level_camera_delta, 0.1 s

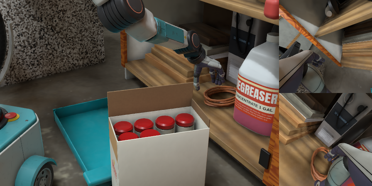R 243 555 1207, 6 100 4, 85 -7 52, 67, tips 15 7 122, 21 88 123, 4 89 123, -12 89 120, -28 89 104. L -156 253 1435, 0 100 0, -32 0 -95, 93, tips 15 10 122, 21 -103 119, 4 -105 123, -13 -106 119, -28 -102 98. Camera 737, 0 44 90, 100 1 0

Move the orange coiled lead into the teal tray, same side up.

R506514502500500500490t500507500i500496500m500495500r500495500l500496501 L500500500
